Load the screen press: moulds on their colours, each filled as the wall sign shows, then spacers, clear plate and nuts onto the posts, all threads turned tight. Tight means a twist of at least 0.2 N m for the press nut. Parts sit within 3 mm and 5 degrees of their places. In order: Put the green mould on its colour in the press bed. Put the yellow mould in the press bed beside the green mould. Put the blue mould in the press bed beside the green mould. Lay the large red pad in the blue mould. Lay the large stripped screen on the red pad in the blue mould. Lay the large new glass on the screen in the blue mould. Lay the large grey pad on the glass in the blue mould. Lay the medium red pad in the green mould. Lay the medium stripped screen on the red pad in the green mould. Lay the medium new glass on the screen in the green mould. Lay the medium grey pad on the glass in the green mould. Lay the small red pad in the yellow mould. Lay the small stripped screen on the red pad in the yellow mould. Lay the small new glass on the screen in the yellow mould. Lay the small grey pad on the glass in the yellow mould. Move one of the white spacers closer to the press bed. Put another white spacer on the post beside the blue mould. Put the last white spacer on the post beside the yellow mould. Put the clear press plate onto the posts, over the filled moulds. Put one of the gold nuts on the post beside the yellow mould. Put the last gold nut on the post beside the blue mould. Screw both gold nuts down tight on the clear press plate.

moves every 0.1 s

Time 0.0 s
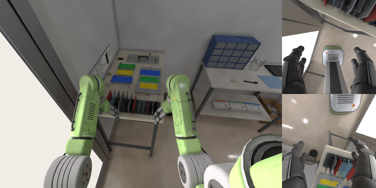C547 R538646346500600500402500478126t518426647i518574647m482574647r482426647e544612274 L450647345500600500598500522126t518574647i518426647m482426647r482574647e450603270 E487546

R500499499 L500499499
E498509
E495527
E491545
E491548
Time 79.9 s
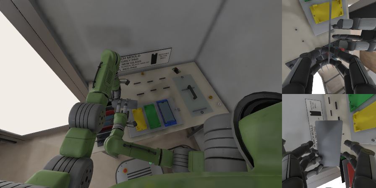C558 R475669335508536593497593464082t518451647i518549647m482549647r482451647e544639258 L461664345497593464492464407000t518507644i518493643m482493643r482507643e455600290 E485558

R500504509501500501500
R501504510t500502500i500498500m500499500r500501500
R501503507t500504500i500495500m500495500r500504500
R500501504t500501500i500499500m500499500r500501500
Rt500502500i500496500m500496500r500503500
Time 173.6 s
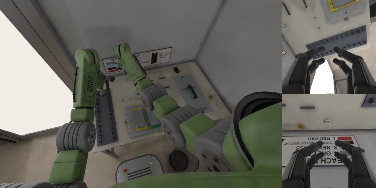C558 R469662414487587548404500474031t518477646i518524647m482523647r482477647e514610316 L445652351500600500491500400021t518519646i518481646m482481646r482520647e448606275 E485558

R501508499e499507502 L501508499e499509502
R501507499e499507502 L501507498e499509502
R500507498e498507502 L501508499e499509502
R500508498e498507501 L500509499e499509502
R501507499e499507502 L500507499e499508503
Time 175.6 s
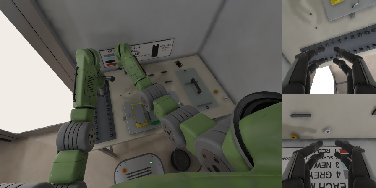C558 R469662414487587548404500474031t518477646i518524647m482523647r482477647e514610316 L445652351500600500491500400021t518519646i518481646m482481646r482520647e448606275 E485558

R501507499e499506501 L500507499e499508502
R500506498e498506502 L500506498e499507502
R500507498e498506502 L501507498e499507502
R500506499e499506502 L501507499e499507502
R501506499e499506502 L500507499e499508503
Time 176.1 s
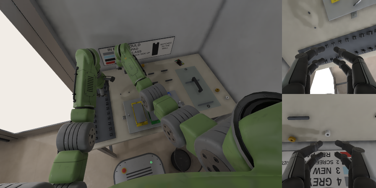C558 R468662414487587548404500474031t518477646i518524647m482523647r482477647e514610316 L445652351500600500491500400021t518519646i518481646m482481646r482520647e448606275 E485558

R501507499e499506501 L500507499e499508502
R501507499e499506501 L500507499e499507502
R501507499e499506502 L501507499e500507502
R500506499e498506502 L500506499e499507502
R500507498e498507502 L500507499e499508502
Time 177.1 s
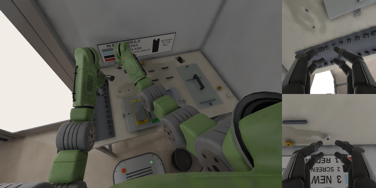C558 R469661414487587548404500474031t518477646i518524647m482523647r482477647e514610316 L445650351500600500491500400021t518519646i518481646m482481646r482520647e448605275 E485558

hold
R501502501
R501506503
R501510505501501500500
R501513507
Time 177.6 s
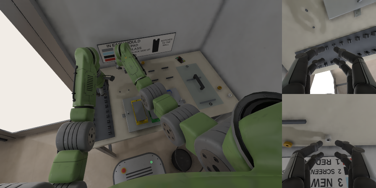C558 R469663416487587548403500474031t518477646i518524647m482523647r482477647e513610317 L445650351500600500491500400021t518519646i518481646m482481646r482520647e448605275 E485558

R501514507
R500512506
R500509503
R500504502
R500501500
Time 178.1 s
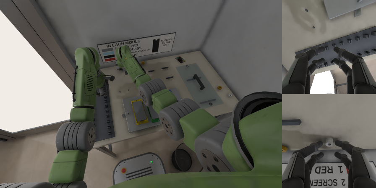C558 R469669419487587549403500475031t518477646i518524647m482523647r482477647e512606320 L445650351500600500491500400021t518519646i518481646m482481646r482520647e448605275 E485558

hold
hold
Rt500505500i500494500m500494500r500506500
Rt500511500i500489500m500489500r500511500
Rt500503500i500495499m500495499r500504499
Rt500507497i500489496m500489496r500511496
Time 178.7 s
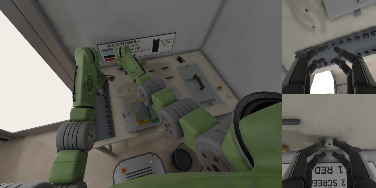C558 R468669419487586549403500475017t518484647i518517647m482516647r482484647e512606320 L445650351500600500491500400021t518519646i518481646m482481646r482520647e448605275 E485558

Rt500509497i500486495m500487495r500513495
Rt500506498i500492498m500493498r500507498
hold
Rr500499501
hold
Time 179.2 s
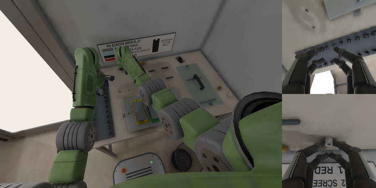C558 R468669419487586549403500474014t518485646i518515646m482507644r482492644e512606320 L445650351500600500491500400021t518519646i518481646m482481646r482520647e448605275 E485558

Rt500504499
hold
R501498498
R501495498t500506498i500492497m500499500r500502499
R501488495500498499500
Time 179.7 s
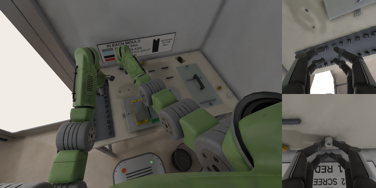C558 R468668419487586549403500474014t518484646i518515646m482507644r482492644e512606320 L445650351500600500491500400021t518519646i518481646m482481646r482520647e448605275 E485558

R502480489499495498500
R504477476497489498500t500507498i500491497m500498500
R505479460496481497500t500508497i500489496m500496499r500504499
R507484447495475496500t500509497i500487495m500495498r500505498
R507487441494472496500t500510496i500485494m500494497r500507497
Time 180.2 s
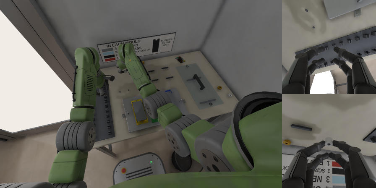C558 R471658401479590538416503446009t518487646i518512645m482506644r482493644e518616310 L445650351500600500491500400021t518519646i518481646m482481646r482520647e448605275 E485558

R507490439495471497500t500511496i500483493m500492496r500508496
R507492439495471498500t500508497i500488495m500489495r500511495
R507494439496471499500
R506495450497476500500t500496502i500506503m500504502r500496502
R503498474498487500500t500495502i500508504m500507503r500494503
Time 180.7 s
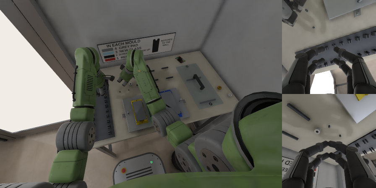C558 R473655372467592521449501414000t518491645i518506644m482507644r482492644e526624295 L445650351500600500491500400021t518519646i518481646m482481646r482520647e448605276 E485558

Rt500496502r500495503
hold
hold
hold
hold
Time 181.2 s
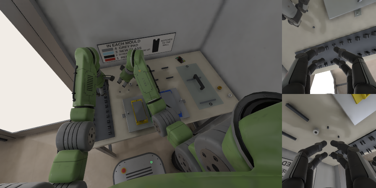C558 R473655372467592519450500413008t518488646i518512646m482512646r482488647e527624294 L445651351500600500491500400021t518519646i518481646m482481646r482520647e448605275 E485558

R508497498500503499500t500496500i500505500m500505500r500495500 L507498504500502500500t500504500i500495500m500496500r500504500
R518496497499506499500t500490500i500510500m500510500r500490500 L514497512500505500500
R534495496497512498500t500490500i500511500m500511500r500489500 L527499524500510500500
R547495495496517496500 L538504534500514500500
R556495495496520495500 L544508540501516500500
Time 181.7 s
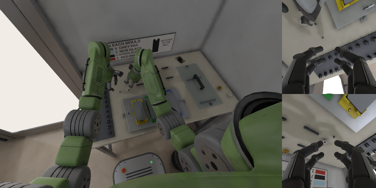C558 R489653370475594522434499425029t518477646i518523646m482523646r482477647e531625292 L457652363500600499475499403030t518523646i518477646m482477646r482523647e452602285 E485558

R559496494497521495500 L546512541501516500500
R560497493498521495500 L545516540501516500500
R559499493498521496500 L541518536502515500500
R559499494498522496500 L530516526502512499500
R559499493499522495500 L518512515502508499500
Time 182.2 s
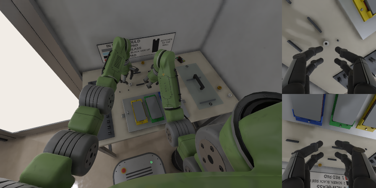C558 R521652367490596525410502456030t518477646i518524646m482524646r482476647e539626284 L477660380500600498452498412030t518523646i518476646m482477646r482523647e462594304 E485558

R559499493500522495500 L507506506
R559499493500522495500
R559500493501522495500 L499499499
R559500493502522496500
R559501494503521496500
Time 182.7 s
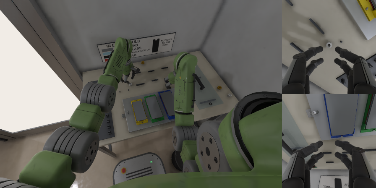C558 R553652365507596528401509494030t518477646i518524646m482524646r482476647e545628279 L478661382500600500450500413030t518523646i518476646m482477646r482523647e464593306 E485558

R559501494503521496500
R559501494504522496500
R559501494505522496500
R559502493506521496500
R559501493506521496500
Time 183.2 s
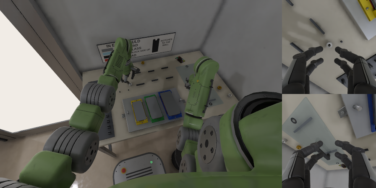C558 R585653362523593530406513533030t518477646i518524646m482524646r482476647e550631277 L478661382500600500450500413030t518523646i518476646m482477646r482523647e463593306 E485558

R558502494506521496500
R558502494507521496500
R559503494508521496500
R559504494509520496500
R559505494510519496500
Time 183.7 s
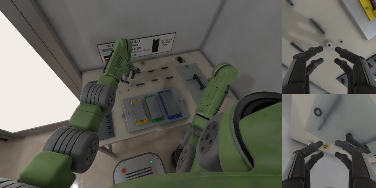C558 R616655359539587530426511566030t518477646i518524646m482524646r482476647e556633279 L478661382500600500450500413030t518523646i518476646m482477646r482523647e463593306 E485558

R558506494511519496500
R555508494511519496500
R550510494510517497500
R537510496508513498500
R522508497506508498500
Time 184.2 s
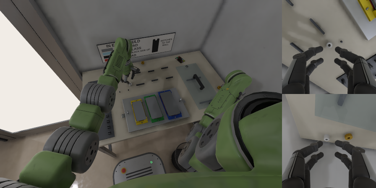C558 R642660357552580530448501586030t518477646i518524646m482524646r482476647e563635281 L478661382500600500450500413030t518523646i518476646m482477646r482523647e463593306 E485558

R510504498503504498500
hold
hold
hold
hold
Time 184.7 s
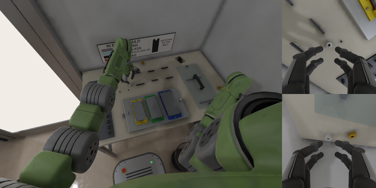C558 R643661357553579531450500587030t518477646i518524646m482524646r482476647e563635281 L478661382500600500450500413030t518523646i518476646m482477646r482523647e463593306 E485558

R501502500 L499502498
R502505500 L499506498
R505509501 L499512498
R507512501 L499516499
R507512502 L499516499
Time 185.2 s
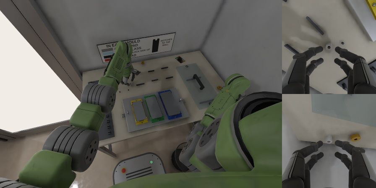C558 R646666358553579531450500587030t518477646i518524646m482524646r482476647e564635281 L478667382500600500450500413030t518523646i518476646m482477646r482523647e463595306 E485558

R506510502 L499514499
R505507502 L499510498
R503504501 L499505498
L499502498
hold
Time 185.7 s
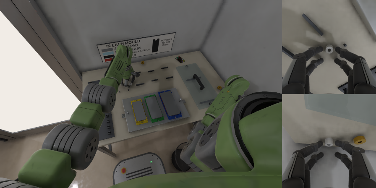C558 R648669359553579531450500587030t518477646i518524646m482524646r482476647e565635282 L478671382500600500450500413030t518523646i518476646m482477646r482523647e463596307 E485558

hold
Rt500502500i500498500m500498500r500503500 Lt500498500i500502500m500502500r500497500
Rt500508500i500492500m500492500r500508500 Lt500492500i500508500m500508500r500491500
Rt500508500i500491500m500491500r500508500 Lt500494500i500506500m500505500r500494499
Rt500503499i500494498m500494498r500506498 Lt500496499i500506499m500506499r500493498
Rt500501500i500499500m500499500r500502500 Lt500499500i500501500m500501500r500498500
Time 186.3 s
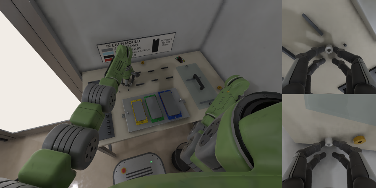C558 R648669359553579531450500587017t518483646i518517646m482516645r482485646e565635282 L478671382500600500450500413017t518517646i518483646m482483646r482515646e463596307 E485558

Rt500499500m500496500r500504500 Lt500496501i500504501m500504501r500497501
Ri500501501m500498501 Lr500497501
Rm500496500 Lt500499500i500501500m500502500r500499500
Rt500505499i500493498m500495498r500505498 Lt500495497i500508496m500506497r500494497
Rt500510497i500485495m500489495r500511495 Lt500491495i500515493m500512494r500488494
